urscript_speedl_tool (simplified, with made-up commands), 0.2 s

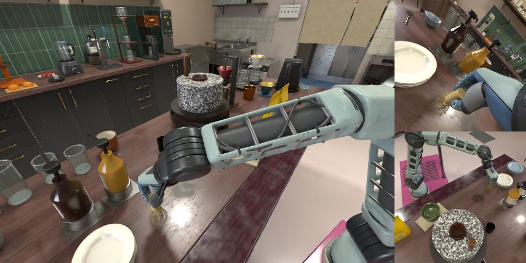R -118 402 302, 0 100 0, -84 0 54, 15, tips 13 24 104, 20 53 106, 5 52 105, -8 34 51, -17 33 47. Camera 1406, -1 54 84, 100 1 0

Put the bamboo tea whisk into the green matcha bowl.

speedl(in_tool([0.000, 0.000, 0.000, 0.00, 0.00, 0.00]), a=5)
rq_move(253)
set_thumb([0.000, 0.000, 0.000])
set_index([0.000, 0.000, 0.000])
set_middle([0.000, 0.000, 0.000])
set_ring([0.001, 0.004, -0.016])
set_little([-0.001, 0.005, -0.011])
